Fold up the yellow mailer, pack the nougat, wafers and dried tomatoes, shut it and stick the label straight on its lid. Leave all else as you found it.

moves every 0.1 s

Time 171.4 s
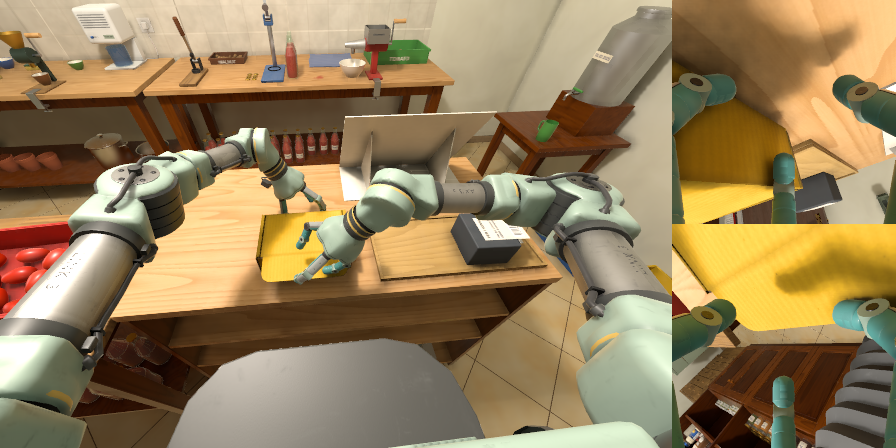C548 R487614326439579504540535415073t500455647i538523646m461522646e593569318 L482629384547588502496500600074t500545647i539478647m461477646e430562318

R502512508495520515500
R501510509496517515500 L500498498
R501509510498514514500i505501501
R499507508499511511500e510523485
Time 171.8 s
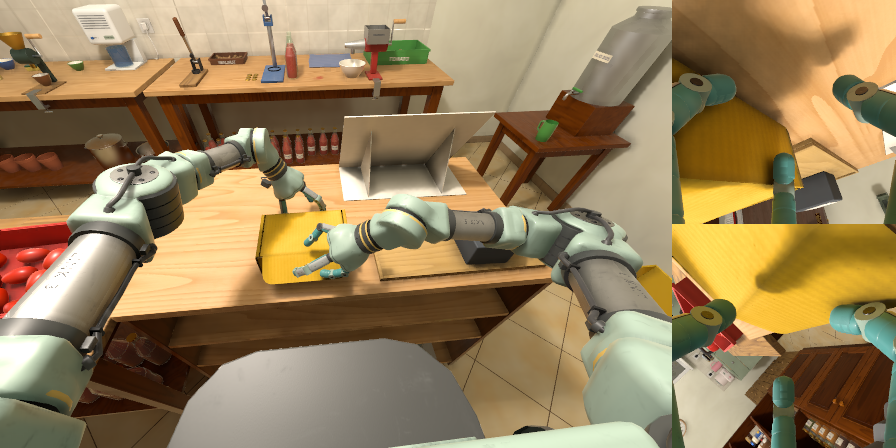C548 R487617330428567515513535407072t500455647i535523646m461522646e599582312 L481629384547588502496500600074t500545647i539478647m461477646e429562318

R499505506500508509500i507501502 L499499498
Ri508500502
hold
Ri509500501
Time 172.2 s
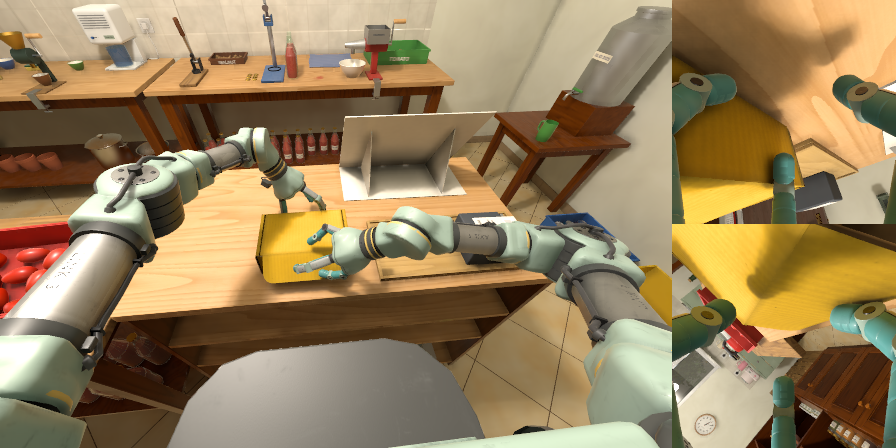C548 R487618331424562520504535406072t500455647i536523646m461522646e601586308 L482629384547588502496500600074t500545647i539478647m461477646e430562318

Ri509500501
Ri510500501
Ri510500501 Li500499499
R499500501i510500501
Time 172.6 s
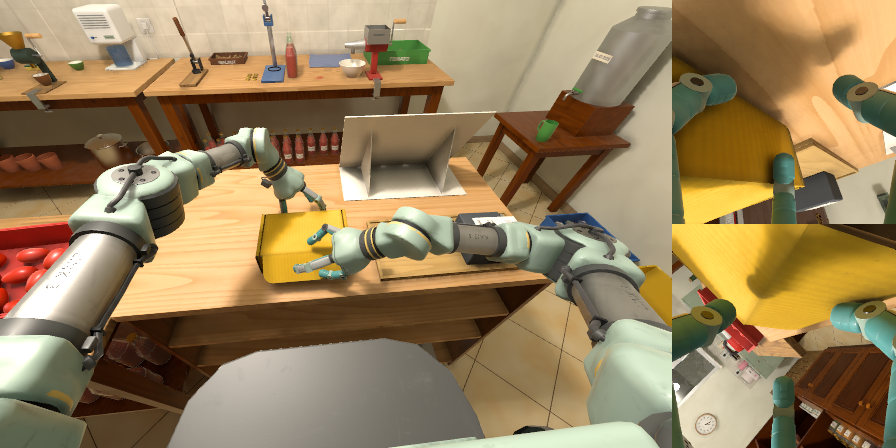C548 R487618331424562520504535406072t500455647i537523647m461522646e601586308 L482629384547588502496500600074t500545647i539478647m461477646e430562318

Ri511500501 L499498498
L499498497i500498500
Ri511500501
Ri511500500
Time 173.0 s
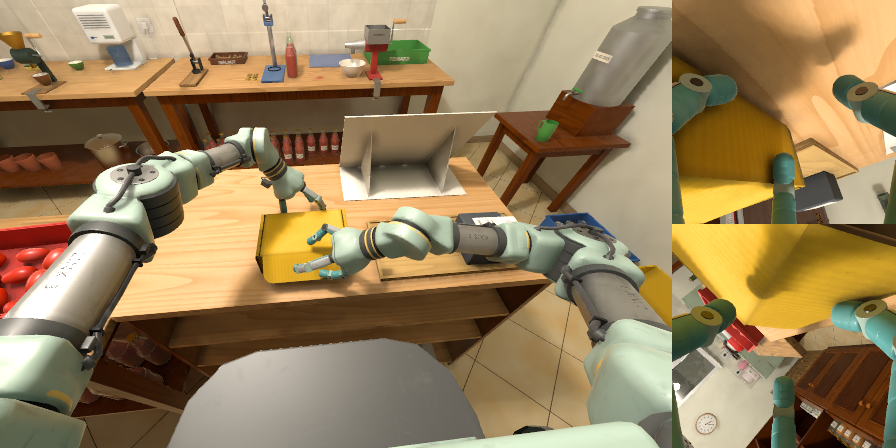C548 R487618331424562520504535406073t500455647i537523647m461522646e601586308 L482629384547588502496500600074t500545647i539478646m461477646e430562318

Ri511500500
Ri512499500
Rt500499500i512500500
R500499499t500491500i520504499m492505500
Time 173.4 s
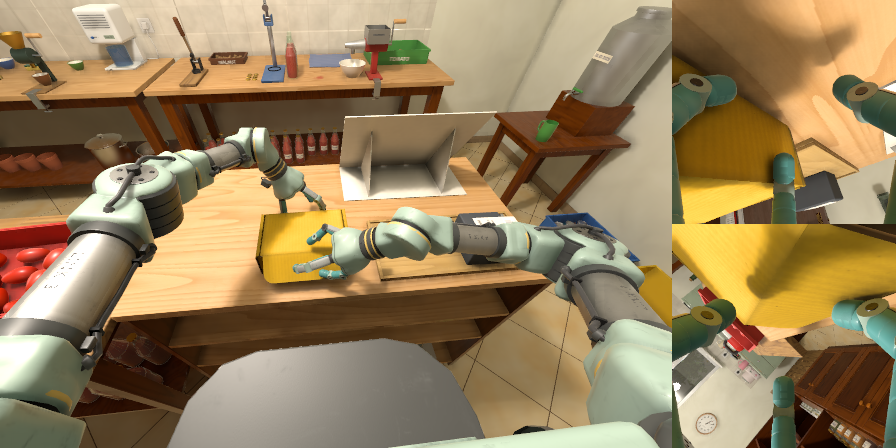C548 R487618331424561520504535406074t500455647i539523646m461522646e601586308 L482629384547588502496500600074t500545647i539478646m461477646e430562318

R499498498501499499500t500485500i527509498m487508500
R499497494501497498500i529510498 Li501498501
R499496491502496498500i525509497
R499495489502495498500i519506497
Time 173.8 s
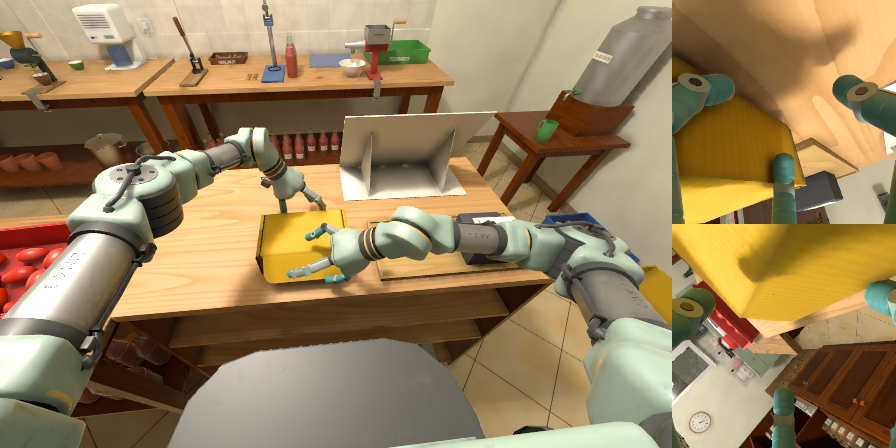C548 R487617329424563518507536407110t500441647i562534645m449530646e601585309 L482629384547588502496500600075t500545647i540477647m461477646e430562318

R499494488502495498500i509502498
R498492487502494498500i498499500
R496493485502494498500i487496502
R495493485501494498500i485496502 Li499500499
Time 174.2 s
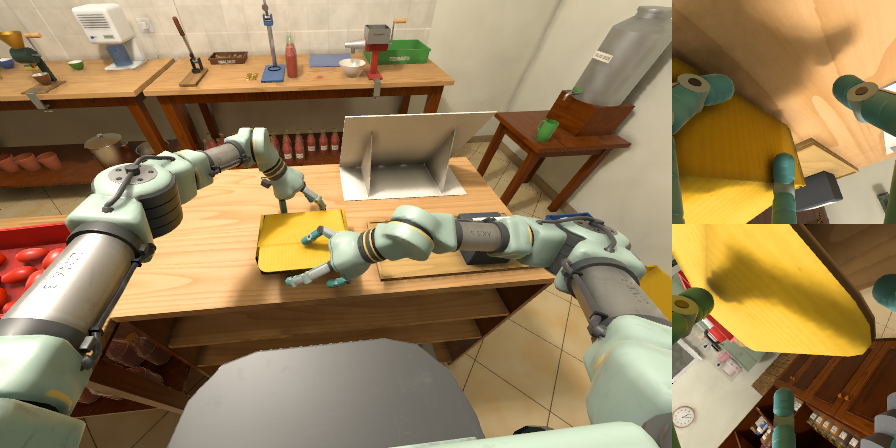C548 R486615324425564514514537408109t500440647i561532645m448530646e600583310 L482629384547588502496500600075t500545647i540476647m461477646e429562317

R494494486501495498500i488497502
R494495488501496498500
R494497491501496499500
R496498494
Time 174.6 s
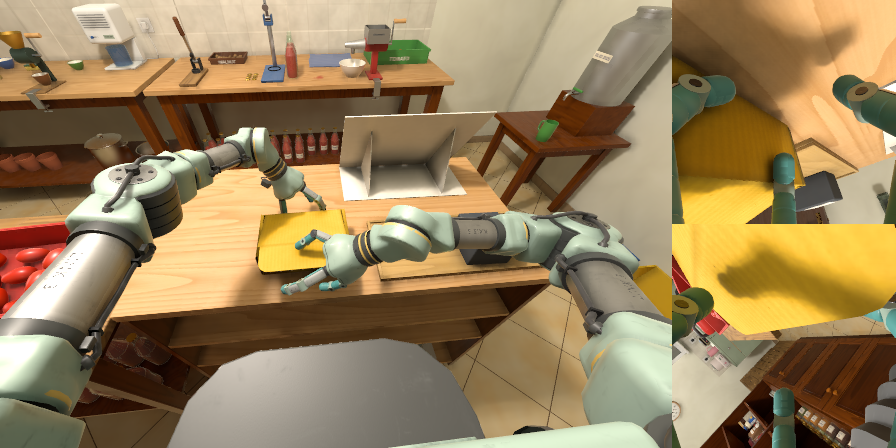C548 R484614320425565511520538410104t500440647i552530647m448530646e598582312 L482629384547588502496500600074t500545647i539477646m461477646e429562317

hold
hold
Li500500501
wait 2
Li500501500
R500497498
R500493499
R499486500
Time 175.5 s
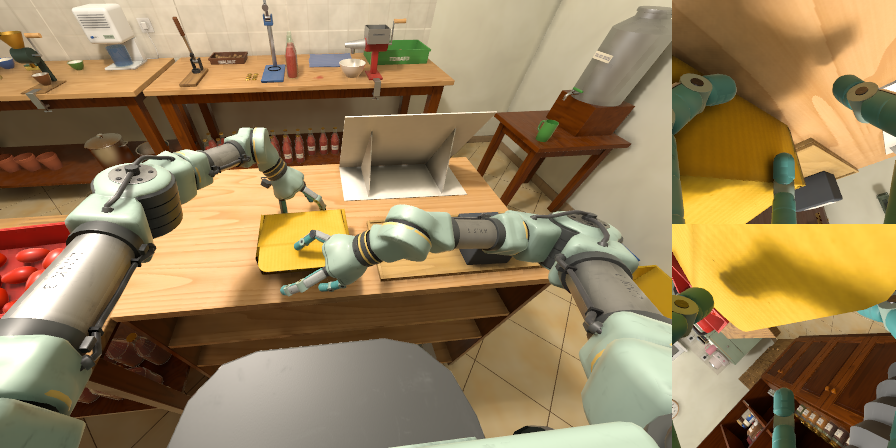C548 R484614320425565510520538410104t500440647i552530647m448530646e598581312 L482629384547588502496500600074t500545647i539478647m461477646e429562317

R499478502
R499473503
R499475504e498480507
R498481506
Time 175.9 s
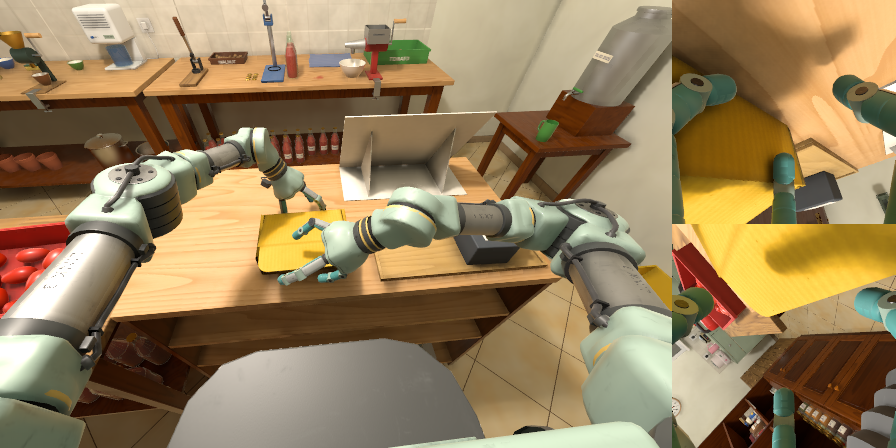C548 R484605321425565510520538410104t500440647i552530647m448530646e597576314 L482629384547588502496500600074t500545647i539478647m461477646e429562317

R498490509499500500500
R498498512499501500500
R499502514498502500500
R499504514498502500500
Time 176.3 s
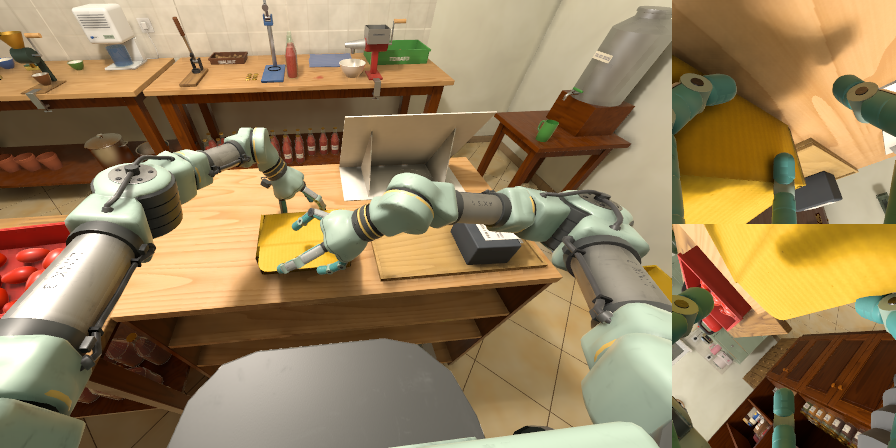C548 R483604326425566510519536409104t500440647i551532647m448530646e597574315 L481629384547588502496500600074t500545647i539478647m461478646e429562317

R498504516497502501500i501497500
R498505517498503501500 Li500499499
R498505519497503501500i501495500
R498506519497503500500i501494500 Li500498499
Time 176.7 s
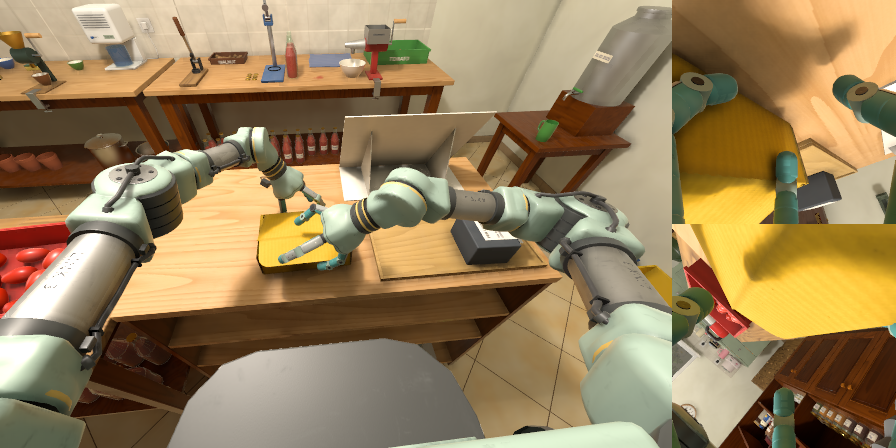C548 R483606331425566510516532406105t500440647i551535646m448530646e596575315 L481629384547588502496500600072t500545647i539479646m462481646e429562318

R498505521497503500500i501493501 Lm499495501
R497503521498502500500i501492501 Li500497500m499493501
R496501522499500499500i501491501
R495500520499498498500i500491501 Lm498491501
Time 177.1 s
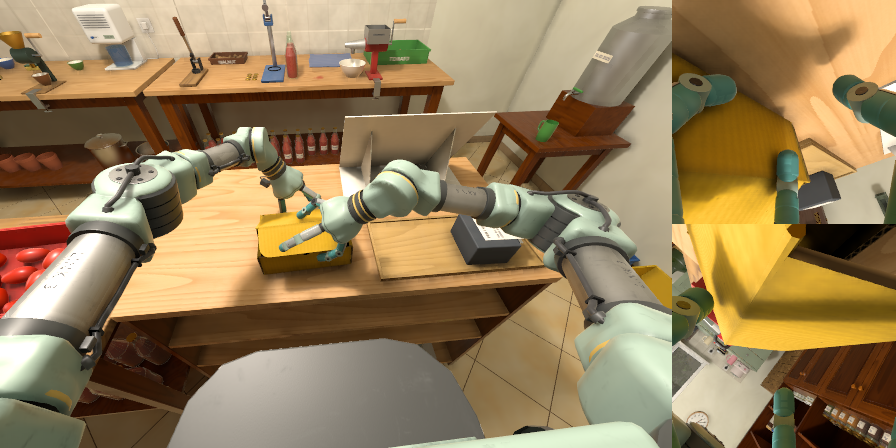C548 R483607339426567509512527405104t500440647i552531646m448530646e594575316 L481629384547588502495500600072t500545647i539478646m462482646e429562318

R496500516500497497500 Lm498491501
R497500512501497497500 Lm498490500
R498499506i499496500 Li500499501m498490500
Ri499497500
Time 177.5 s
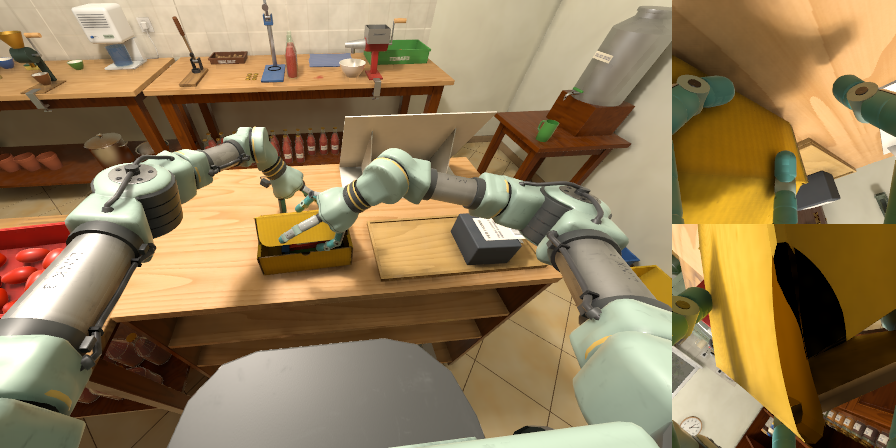C548 R482608344428569508515526405103t500440647i552527647m448530646e591573318 L481629384547588502495500600074t500545647i539476646m462479647e429562317

Rt500501500i499498500 Li500501500m498491500
Ri500499500
Lm498492500
Ri500499500 Li500501500
R499499499501498499500i501500500
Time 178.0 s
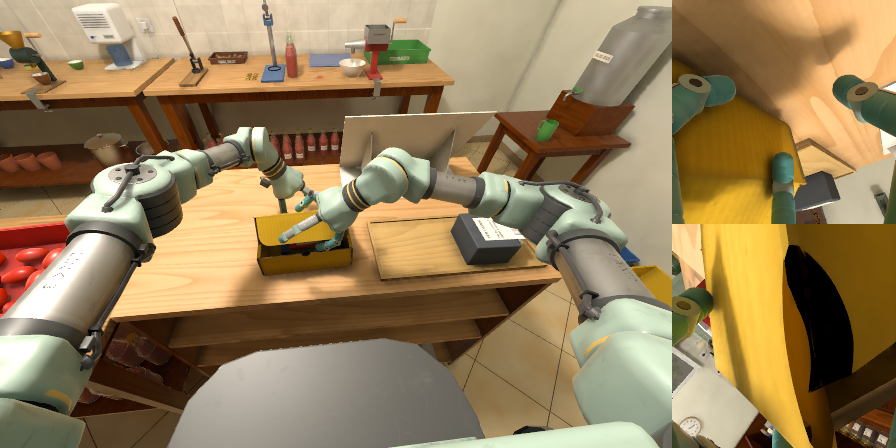C548 R482608344428569508516527405103t500440647i551528647m448530646e591573318 L481629384547588502495500600074t500545647i539477646m461477647e429562317

R500500499502496497500
R501500498503493494500
R501500497505489491500t500501500i500499500 Lm498494500
R502500497506486488500i500499500
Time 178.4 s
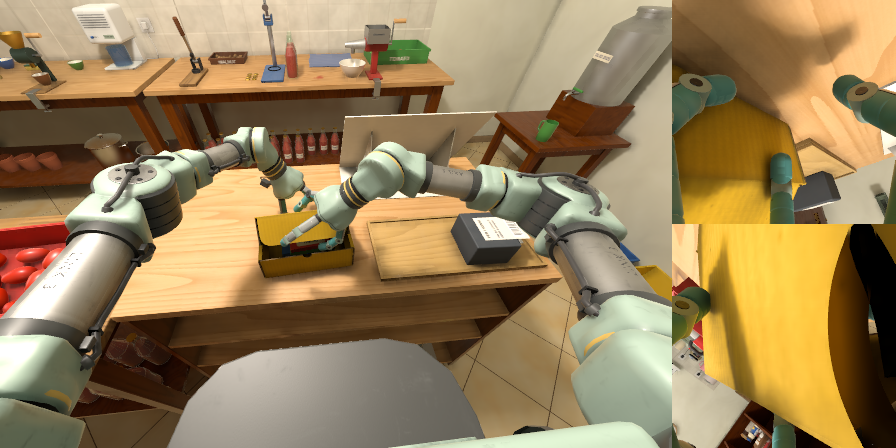C548 R482608344433574505526529408104t500438646i551530647m448530646e589570320 L481629384547588502495500600075t500545647i539478647m461475647e429562317

R501501496507484487500
R502502495506484485500 Lm498497500
R502504493506486483500t500505500 Lm497498500
R502505491506488481500t500508501
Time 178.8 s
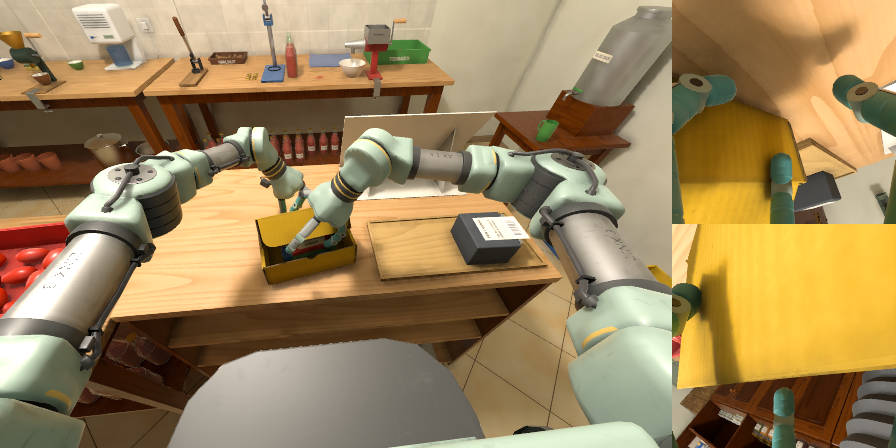C548 R483609342447585502546530416108t500433645i551532646m448530646e583561323 L481629384547588502495500600075t500545647i539478647m461475647e429562317

R502507490506490479500t500510501i502496500 Lm497498500
R502509489505492478500t500513502i502495500 Lm498498500
R502512488503493477500t500515502i502494500 Lm498499500
R501514488501495476500t500516502i502493501
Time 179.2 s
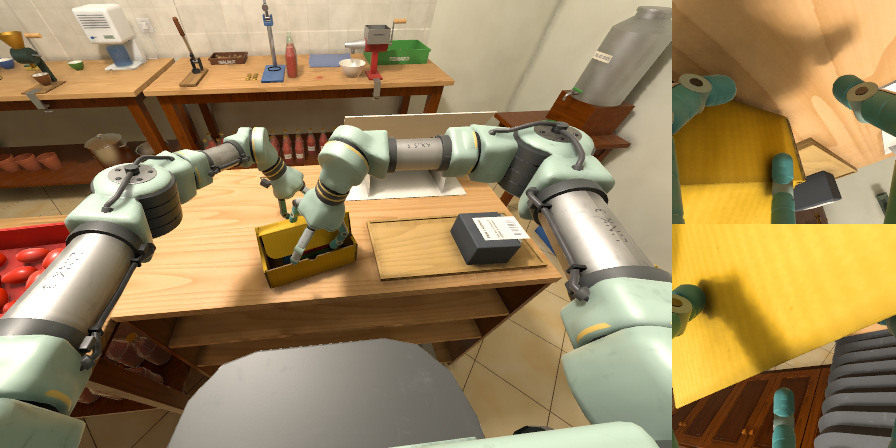C548 R485612339469595505558523422105t500439646i552533646m448530646e574551327 L481629384547588502495500600075t500545647i539478647m461476647e429562318

R500513489499497476500t500514501i502492500
R499510491497499477500t500504500i495494500m506496500
R499510492496501478500t500503500i492494500m508495500 Lm499499500
R498510493496502479500t500504500i490494500m509495500
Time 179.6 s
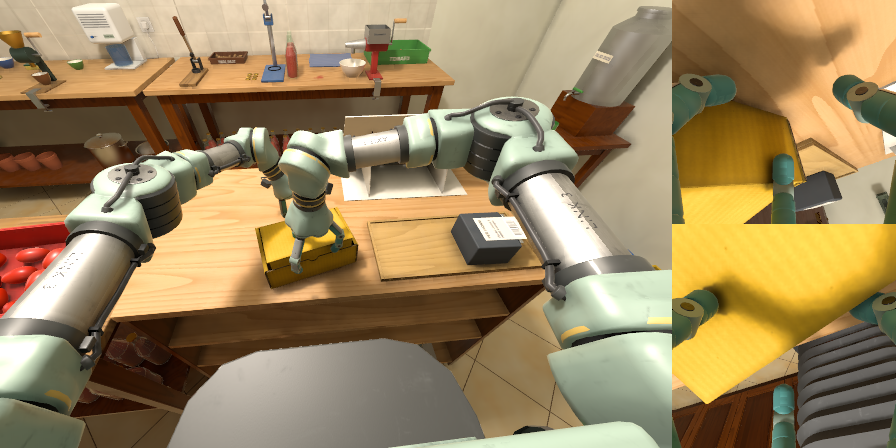C548 R486616337497600501561503421093t500443647i547527647m454526646e558544328 L482629384547588502496500600075t500545647i539478647m460476647e429562317

R498509495497502482500t500506500i492496500m506496500 Lm500500499
R498507496497502487500t500504500i498499500m501500500
R499504497498501492500t500495500i509505500m491505500
Rt500493500 Lm501501500
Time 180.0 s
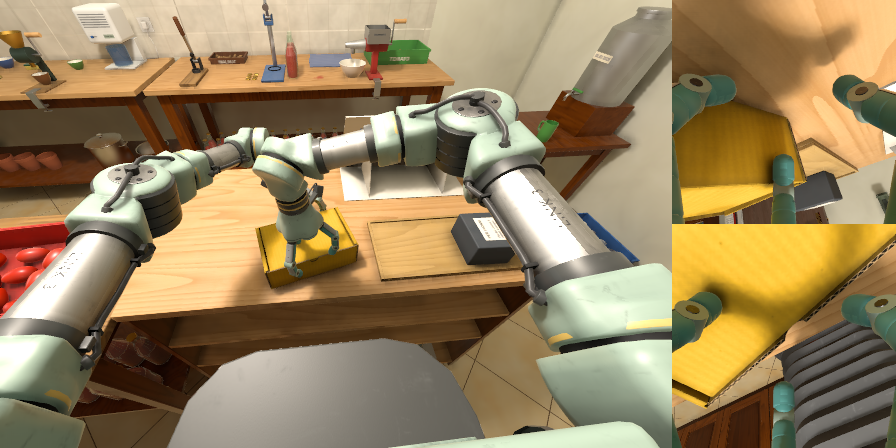C548 R485618336512599498559492420093t500445646i547527647m453527647e546542328 L482629384547588502496500600075t500545647i539478647m460477646e430562317

Rt500492500 Lm501501501
Rt500492500m497502500
hold
R500500500t500503500i496498500m505497500 L499497499t500495500i496503500m504502500
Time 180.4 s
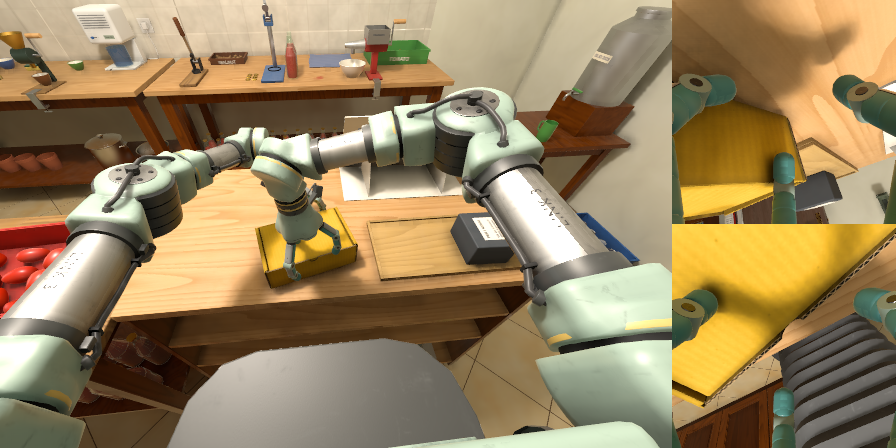C548 R485618336512599498559491420101t500443647i551530647m448530647e545541328 L482629384547588502496500600074t500545647i539478647m461477647e429562318

R500493500t500511500i490494500m510494500 L498491501t500488500i490506500m510506500
R503484501i490494500m510494500 L495481502t500488500i490506500m510506500
R512472502t500508500i490494500m511494500 L492466499t500493500i494503500m507504500
R525465503500501501500t500505500i490494500m510494500 L487454494501501500500t500491497i488507496m512507496
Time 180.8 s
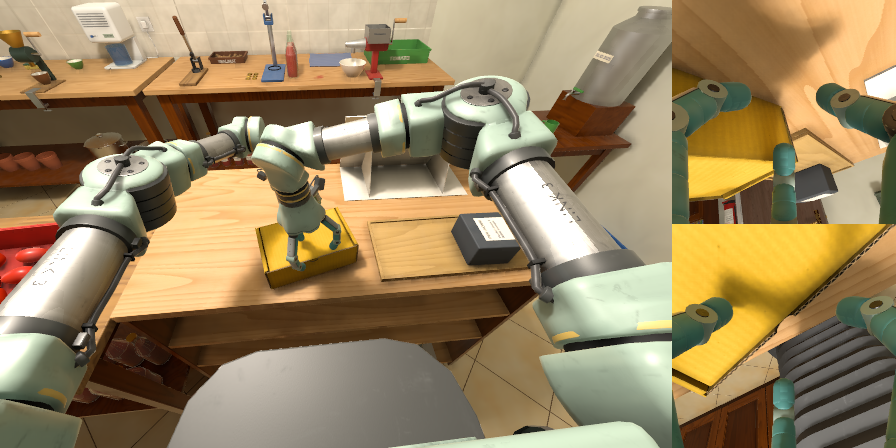C548 R488612336512599498559491420076t500453647i540523647m461523647e547538327 L480621385547588502496500600051t500533647i529483647m471483647e429558317

R538464506500503502500t500511500i490494500m510494500 L483446489502503501500t500497500i497502500m503502500
R548468510498509505500t500511500i489494500m510494500 L480448486506509501500t500491497i489506496m511506496
R555478514495524512500t500512500i489494500m511494500 L476461484516523502500t500481493i478512489m522513489
R558487518491538519500t500509500i493496500m507496500 L472477483526536503500t500497500i495503499m505503499
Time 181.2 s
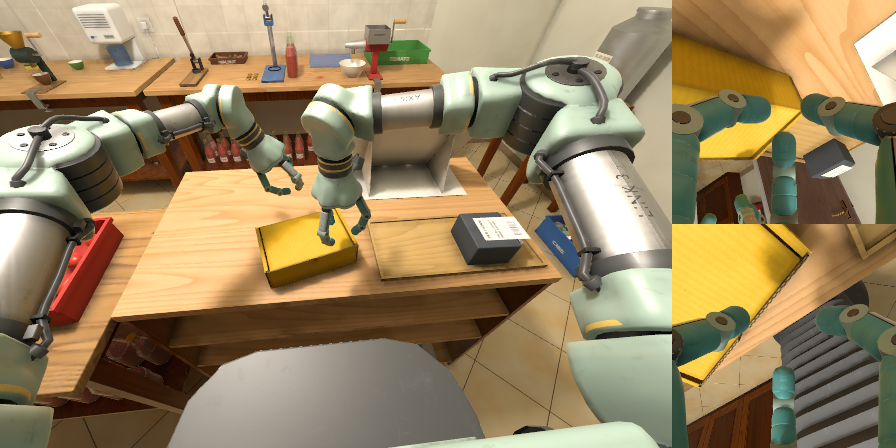C548 R505602340501600493544493410048t500467647i528516647m473516647e567532326 L471605381546588506514486598014t500518641i512493640m488493640e416546314

R558495519485547522500t500510497i488493496m512493496 L471489483532544505500t500509504i510494505m490494505
R557497519481549522500t500503500i497498500m503498500 L472493483533546507500t500513505
R555498518476548521500t500507498i492495497m508495497 L472494483533546509500e464496480
R554498518473547519500t500517494i480489490m520489490 L471495483533546510500e466497479
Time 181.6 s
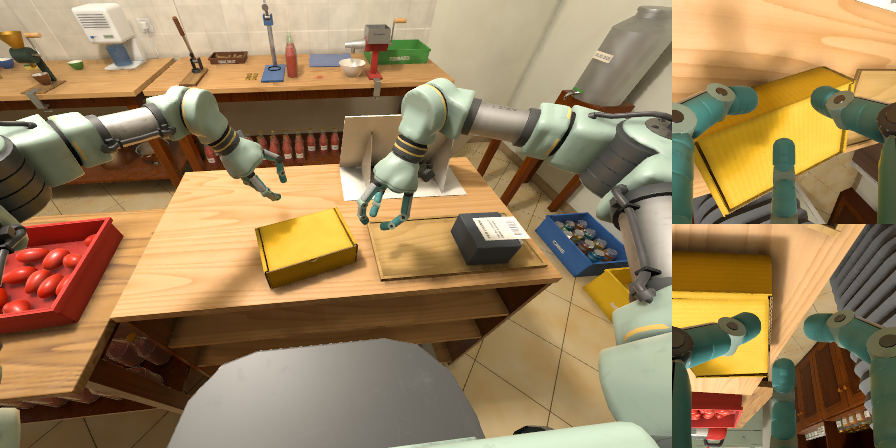C548 R524601347464591479488473404029t500475645i519511644m481511644e598546317 L460602375545588517566455560043t500530647i526485647m474485647e399544306

R553499518468544517500t500502499i496498499m504498499 L471495483533546511500
R553499518465542516500t500494503i508505504m492505504 L471496483532546513500
R552500518461539515500 L471496484532545515500
R550500517459534513500 L471496484532545516500
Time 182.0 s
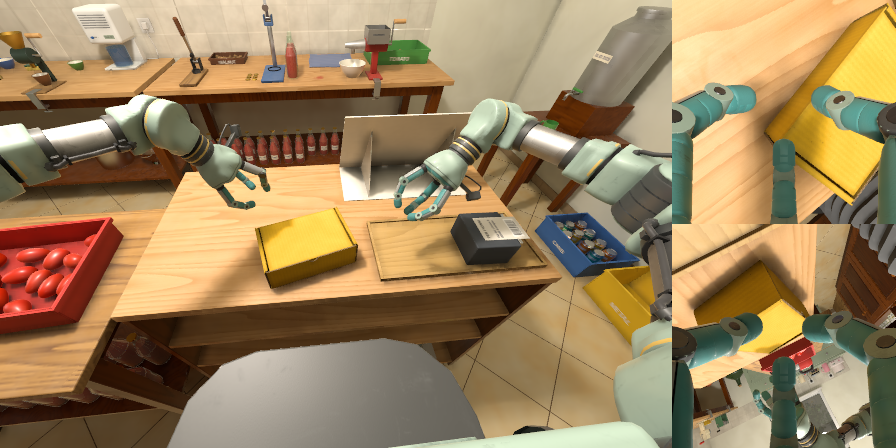C548 R543600354433568469455430444034t500474646i521512646m479512646e612556308 L449601370543586528590457493044t500530647i526485647m474485647e386543296

R541499514464526511500 L471496483531545518500
R530498510472518508500 L471495483531545520500
R516498505484510504500 L471495483531544521500
L471496484530543522500
